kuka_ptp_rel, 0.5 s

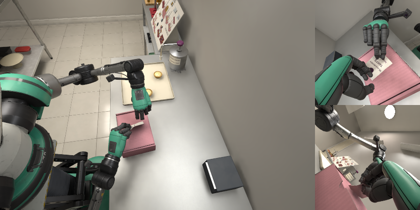R joints 30 36 -54 127 23 -10 -3, 407 112 103, 58 68 -46, -2 57 82, 0, tips 16 39 123, 24 49 125, 7 49 125, -10 43 56, -22 42 51. L joints 56 48 -29 106 94 -93 -40, 464 173 113, 0 0 -100, -10 100 0, 14, tips 15 -32 124, 24 -61 125, 6 -61 125, -10 -40 66, -22 -39 60. Torso joints 230. Base. Camera 467 -219 740, 12 56 -82, 99 -16 3

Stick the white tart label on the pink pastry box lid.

R: PTP_REL {A1 -2.41, A2 0.72, A3 0.51, A4 -0.41, A5 -1.10, A6 1.89, A7 -0.55}
L: PTP_REL {A1 -2.40, A2 -0.20, A3 -2.35, A4 1.30, A5 -2.17, A6 3.66, A7 -0.18}
L: GRIP(15.0)
